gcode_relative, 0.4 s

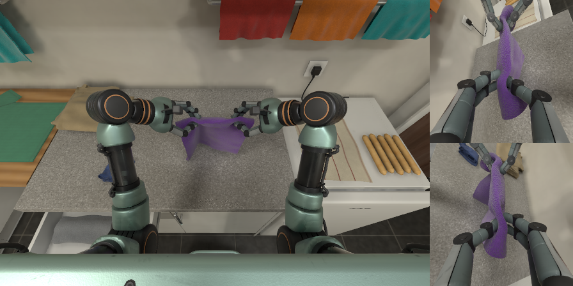R 499 -70 392, 42 64 -64, 84 -1 55, 4, tips 0 -11 146, 12 9 148, -12 11 147. L 500 64 392, 41 -64 -64, -84 1 -55, 6, tips 0 14 146, 12 -8 148, -12 -11 147. Base. Head 0 56. Camera 124 0 829, 56 0 -83, 0 -100 0

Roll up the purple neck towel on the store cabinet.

T1 G91 G1 X0.0 Y0.0 Z0.0 A0.0 B0.0 C0.0 S0.0
T2 G91 G1 X0.6 Y0.2 Z0.0 A0.0 B0.0 C0.0 S0.0
